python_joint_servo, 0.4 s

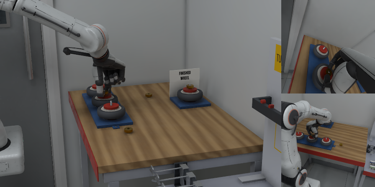R joints 7 -2 121 30 62 -109, 514 90 59, 2 4 -100, 51 86 4, 10, tips 24 44 153, 25 88 155, 9 61 100, -14 57 90, -30 57 81. Torso joints 383. Base. Camera 219 -1579 590, 24 92 -30, 97 -26 -2
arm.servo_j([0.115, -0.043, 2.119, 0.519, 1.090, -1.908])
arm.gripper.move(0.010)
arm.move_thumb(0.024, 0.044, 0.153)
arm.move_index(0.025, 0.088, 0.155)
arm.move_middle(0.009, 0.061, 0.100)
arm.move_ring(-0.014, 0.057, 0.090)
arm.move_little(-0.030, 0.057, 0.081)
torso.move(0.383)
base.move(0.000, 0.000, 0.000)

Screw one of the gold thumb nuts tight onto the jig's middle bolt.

arm.servo_j([0.072, -0.158, 2.232, 0.569, 0.830, -1.552])
arm.gripper.move(0.000)
arm.move_thumb(0.026, 0.057, 0.149)
arm.move_index(0.027, 0.076, 0.150)
arm.move_middle(0.009, 0.061, 0.092)
arm.move_ring(-0.014, 0.058, 0.083)
arm.move_little(-0.030, 0.058, 0.075)
